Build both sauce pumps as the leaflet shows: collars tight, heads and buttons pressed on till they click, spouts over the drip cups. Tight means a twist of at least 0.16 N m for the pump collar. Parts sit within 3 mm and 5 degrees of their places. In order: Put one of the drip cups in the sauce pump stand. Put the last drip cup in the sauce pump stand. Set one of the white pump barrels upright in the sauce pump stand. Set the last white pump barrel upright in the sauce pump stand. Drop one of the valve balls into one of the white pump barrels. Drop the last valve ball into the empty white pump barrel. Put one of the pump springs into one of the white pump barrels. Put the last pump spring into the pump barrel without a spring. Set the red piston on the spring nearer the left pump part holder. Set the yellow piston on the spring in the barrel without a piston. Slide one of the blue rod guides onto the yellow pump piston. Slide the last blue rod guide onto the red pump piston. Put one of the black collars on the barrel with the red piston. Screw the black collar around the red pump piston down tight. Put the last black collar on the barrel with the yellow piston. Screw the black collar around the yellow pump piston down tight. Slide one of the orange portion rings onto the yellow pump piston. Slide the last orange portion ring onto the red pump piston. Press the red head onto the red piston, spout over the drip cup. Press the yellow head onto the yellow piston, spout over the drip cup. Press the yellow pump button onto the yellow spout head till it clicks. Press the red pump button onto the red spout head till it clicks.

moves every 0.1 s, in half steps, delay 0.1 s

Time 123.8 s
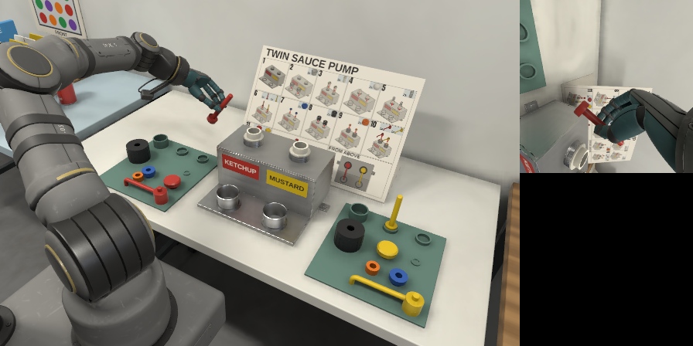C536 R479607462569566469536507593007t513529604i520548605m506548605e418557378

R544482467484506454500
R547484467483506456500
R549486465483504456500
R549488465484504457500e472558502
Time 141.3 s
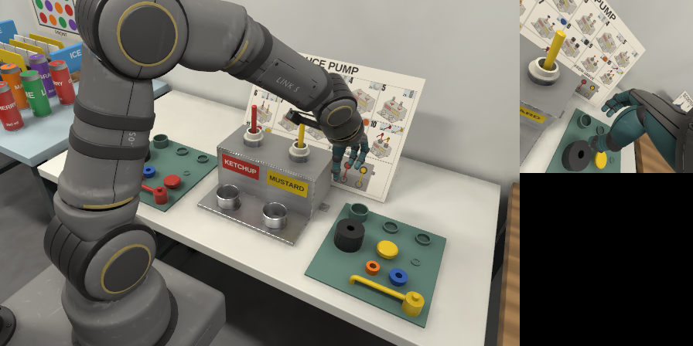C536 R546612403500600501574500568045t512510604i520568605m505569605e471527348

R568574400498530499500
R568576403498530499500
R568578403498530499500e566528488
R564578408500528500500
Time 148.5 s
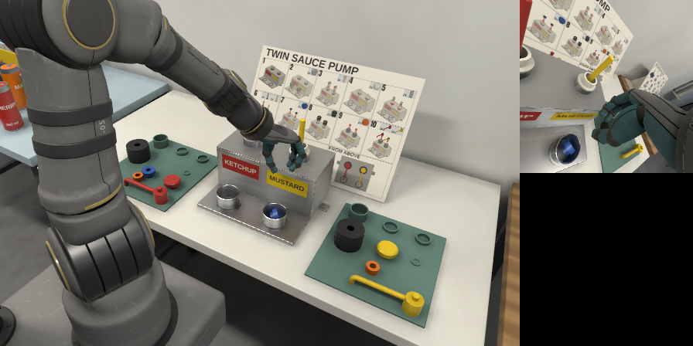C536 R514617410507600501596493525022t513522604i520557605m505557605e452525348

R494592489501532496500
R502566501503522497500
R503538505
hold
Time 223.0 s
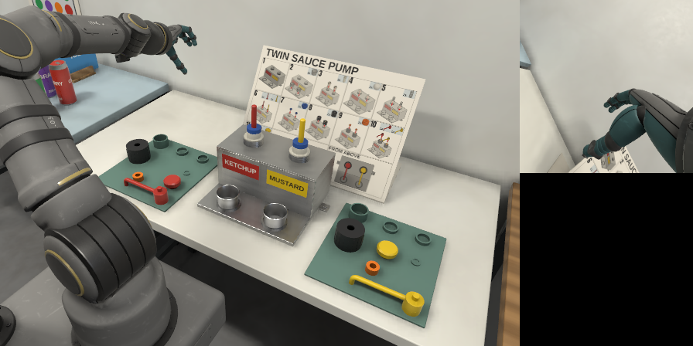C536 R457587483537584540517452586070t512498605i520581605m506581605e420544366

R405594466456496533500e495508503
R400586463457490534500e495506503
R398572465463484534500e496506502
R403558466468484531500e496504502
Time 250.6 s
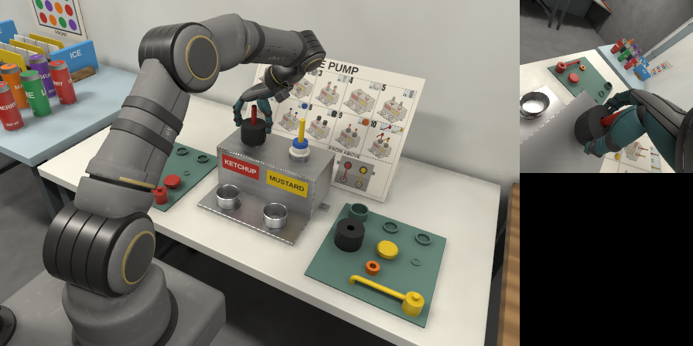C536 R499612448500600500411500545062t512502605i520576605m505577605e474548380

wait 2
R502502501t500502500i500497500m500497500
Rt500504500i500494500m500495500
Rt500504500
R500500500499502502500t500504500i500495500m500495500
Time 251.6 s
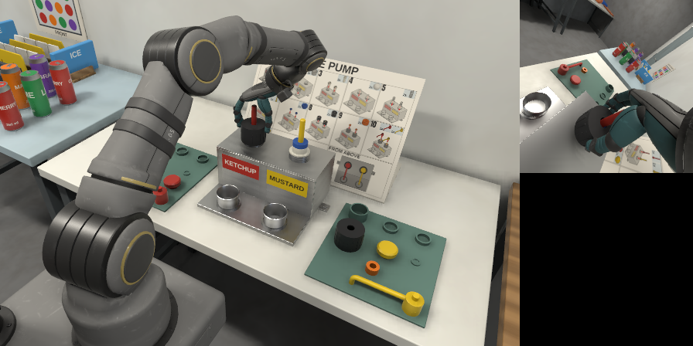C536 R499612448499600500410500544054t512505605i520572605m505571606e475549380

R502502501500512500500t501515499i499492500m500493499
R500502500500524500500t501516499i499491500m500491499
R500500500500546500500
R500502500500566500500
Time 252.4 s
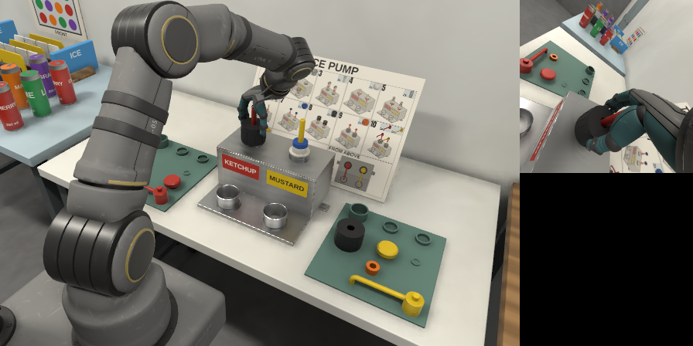C536 R499612448499600500447500585051t512506605i520570605m505570605e467538372

R501502498498624499500
R501504498498624499500
R500506497498624499500e393508508
R500506500498622499500
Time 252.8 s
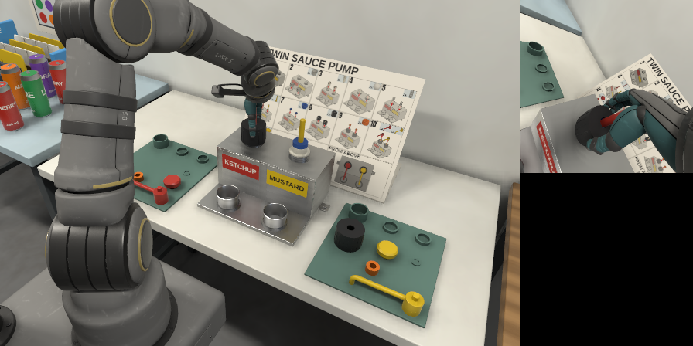C536 R499612447499600499519501598051t512507605i521571605m505571605e456532365

R500504500500622497500
R500502500500624497500
R499500502498624496500e375642580
R499500502498624496500
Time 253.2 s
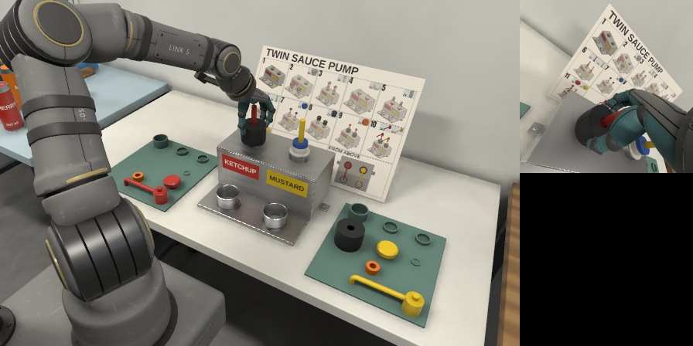C536 R499612447498600501580501560051t513507605i521571605m505571605e432542373

R499502502497624497500
R499502502498624499500t503516499
R500502500498626499500
R500502500498618499500
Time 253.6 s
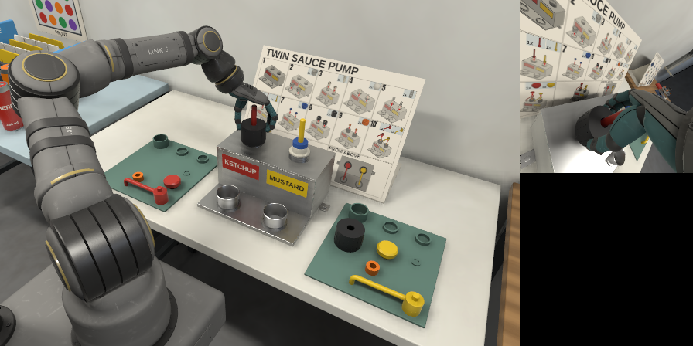C536 R499612447499600501600501490051t511507605i520570605m505571606e424564386

R500502500497584500500
hold
hold
hold
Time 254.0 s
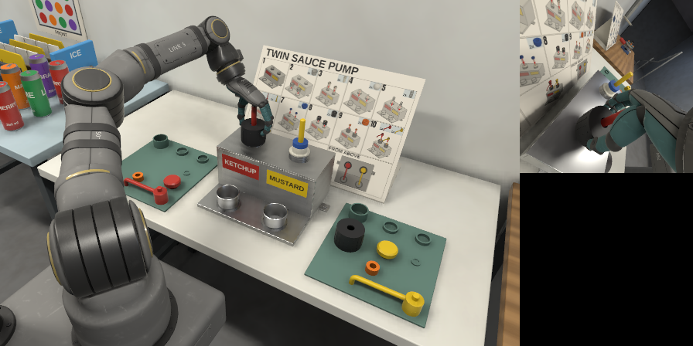C536 R499612447501600501580500440051t512507605i520570605m505571606e436571394

hold
Rt502508500i499496500m500496499
Rt499500500i500500501m500499500
Rt500499500i500501500m500501500
R500502500498492499500t500498500i500501500m500501500
R500502500500468500500t500498500i500502499m500502500e467496490
R500502500500438500500t500497500i500503500m500503500
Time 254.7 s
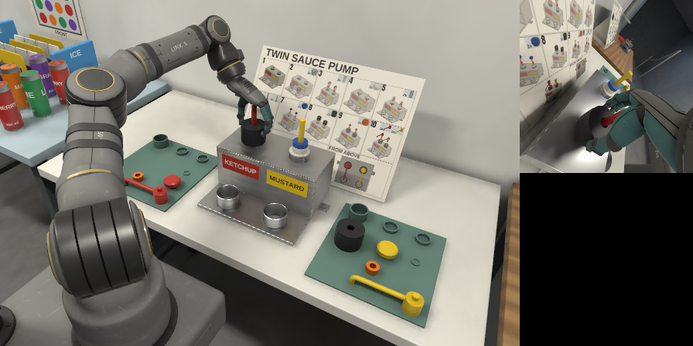C536 R499612448500600501580500440055t511505605i520573605m505573606e436571394

R500502500500408500500m500503500
R500502500500388500500t501499500i500503500
R500502497498376499500m501501500
R500502497498372499500
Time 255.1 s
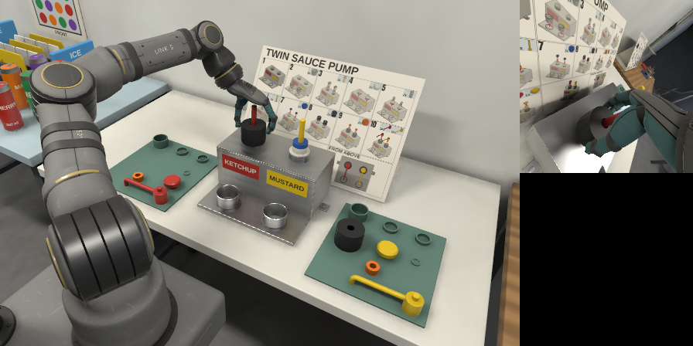C536 R499612448499600501598501482061t511503605i520576605m505576606e425566387

R500504497498372499500t501499500
R501506498500372500500
R501508498502372501500e639372422
R501502498502372501500
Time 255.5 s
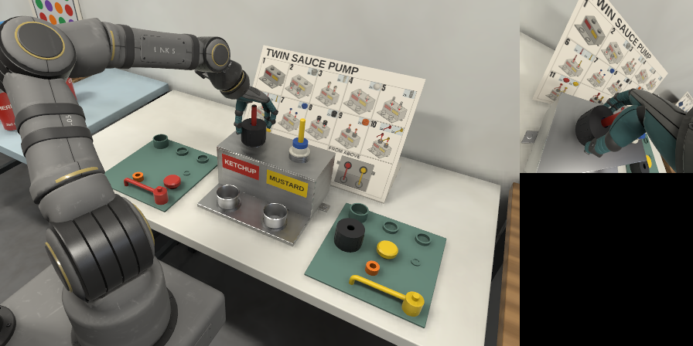C536 R499613447499600499583501555062t513502605i520577605m505576606e429545375

R502496501503372500500
R502490501503372500500
R502492501504372501500
R500494503503370503500e575528536
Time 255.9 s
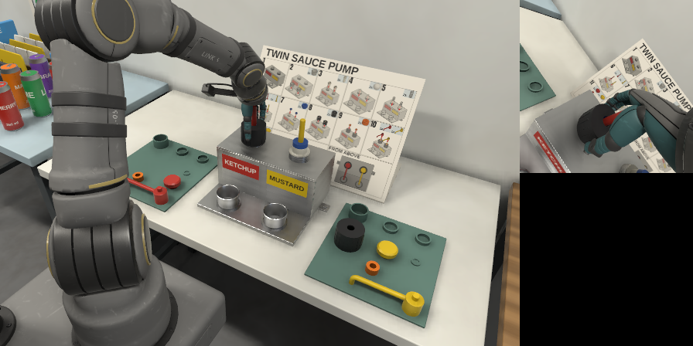C536 R499613447500600498522502598062t513502605i520577605m505576606e455532365

R500498503502370504500
R502500501500370503500
R503502500500372503500
R503504497500378503500
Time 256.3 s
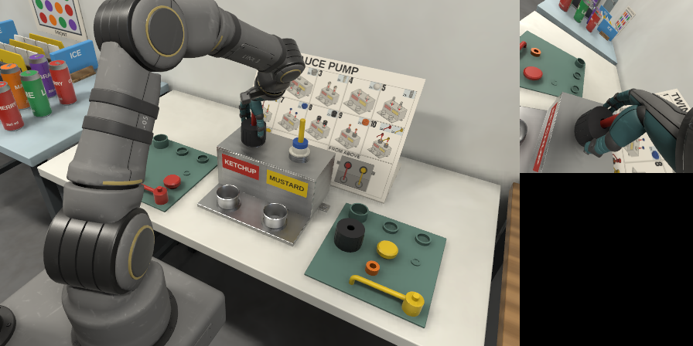C536 R499612448501600500447501585062t513502605i520577605m505576606e467538372

R501504498499414504500
hold
hold
hold
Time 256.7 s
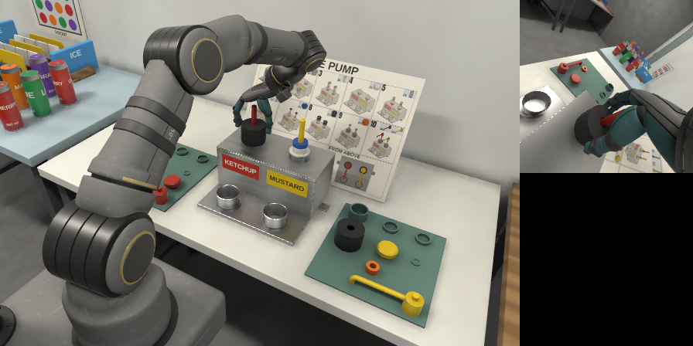C536 R499612448500600500410500543062t513502605i520577605m505576606e476549380

hold
R501502498t500501499i500496500m500497499
Rt500503499i500494500m500495499
Rt500504500i500494500m500495500
R500502500500502500500t500506500i500494500m500495500
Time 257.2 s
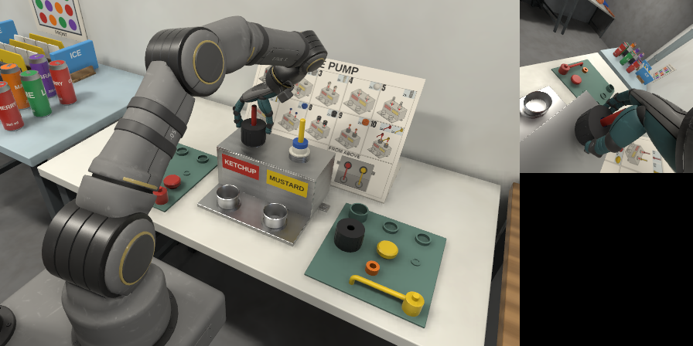C536 R499612448500600500410500543058t513503604i520573605m505574605e476549380

Rt500506500i500499500m500500501
Rt500503500i500498500m500499500
R501502498500502500500t501509500i499495500m500496499
R500502500500504500500t501514500i499492500m500492499
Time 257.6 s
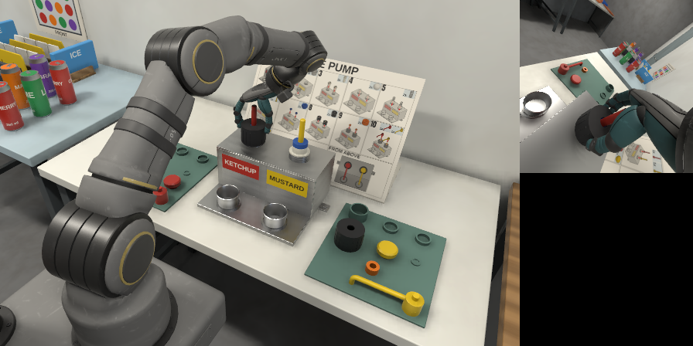C536 R499612448500600500410500544053t513506604i520572605m505572605e476549380

R501502498500512500500t501516499i499491500m500492499
R500502500500524500500t501516499i499491500m500492499
R501502498500546500500
R500502500501568498500t502516499e461454469
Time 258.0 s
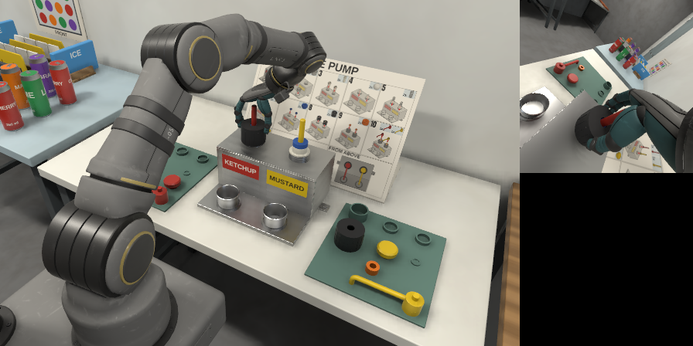C536 R499612448500600500415500552051t512507605i520571605m506571605e475547379

R500502500501592498500
R500502500500608500500
R500504500500620500500
R501504498500622500500
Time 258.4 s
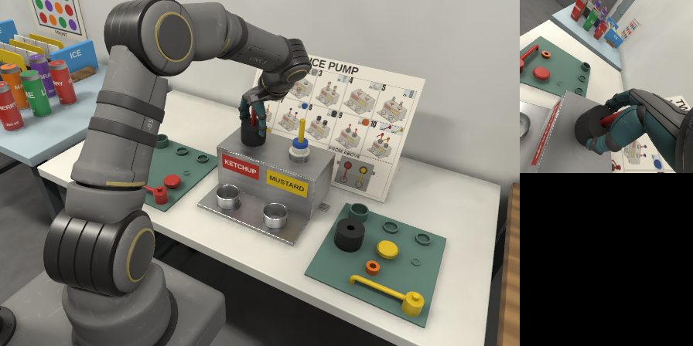C536 R499612448500600500454500589051t513507605i520571606m506571605e468538372

R500504497498624499500
R500506497498624499500e418482482
R498508499498624499500
R500508500500624500500
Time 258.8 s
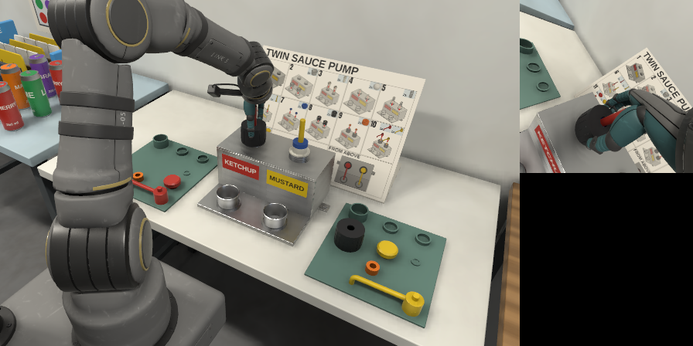C536 R499612447499600499527501596051t513507605i520571606m506571605e456532364

R500506500498624499500e337582565
R499502502500624497500
R499502502498624496500
R500502503498624496500
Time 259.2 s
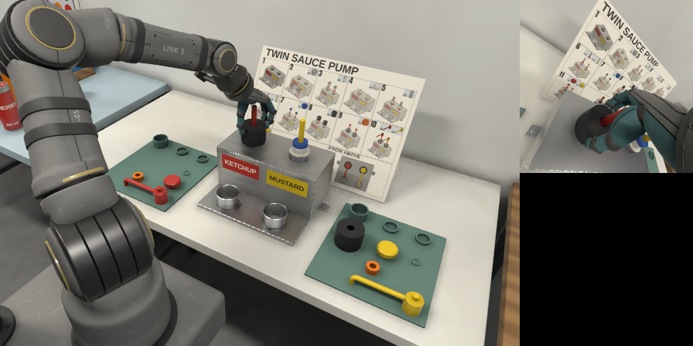C536 R499612447498600500585501552051t513507605i520571606m506571605e432542373

R500504503497624497500
R500504503497624497500
R499504502498624499500
R500504500498618499500
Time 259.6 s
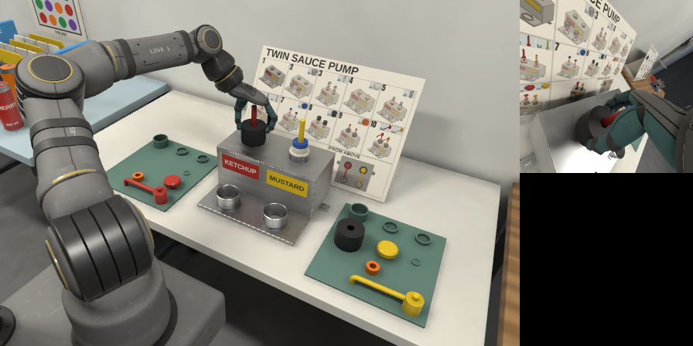C536 R499612447500600501598501481051t511507605i520571606m505571605e424563385

R500504500497584500500
R501504498497544500500
hold
Rt505516498
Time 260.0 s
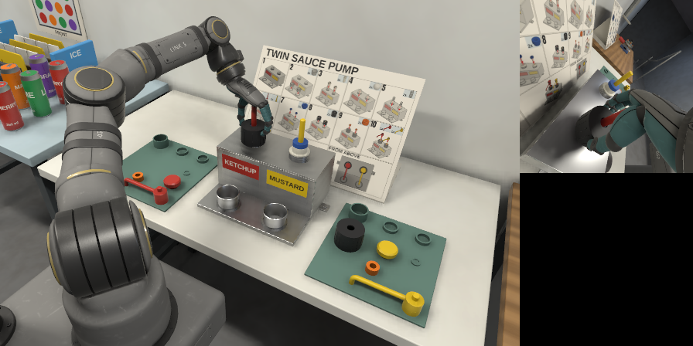C536 R499612447501600501579500439051t511507605i520571606m505571605e436571393

hold
Rt503512499i499493499m500494499
Rt500504500i500498500m500498500
Rt499500500i500501500m500501500
R500502500499498502500t499499500i500502500m500502500
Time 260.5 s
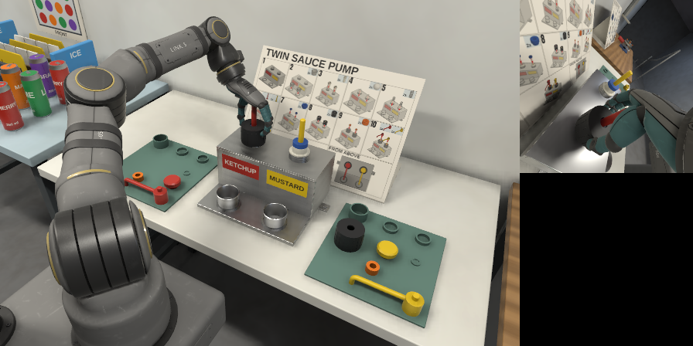C536 R499613447501600501579500439053t512506604i520571605m505571605e436571394

R500502500499492502500t500499500i500502500m500502500e493506499
R500502500500468500500t500498500i500502500m500503500
R500504500500440500500t500497500i500503500m500503500
R500502500500408500500
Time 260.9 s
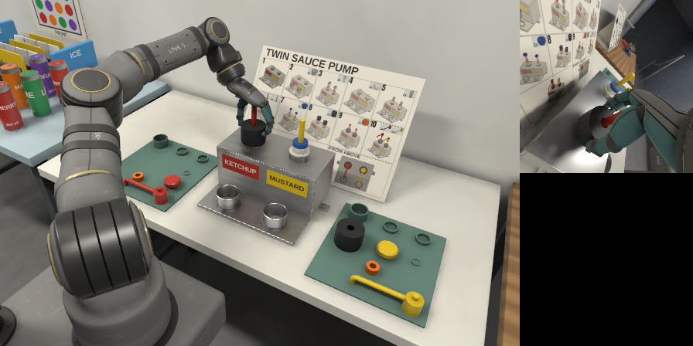C536 R499613448500600500585500447057t512504604i520574606m505574605e435571393

R500502500500388500500t500499500m500502500
R500502500500376500500t501500500i500501500
R500502497500372500500t501500500e486392427
R501504498501372498500
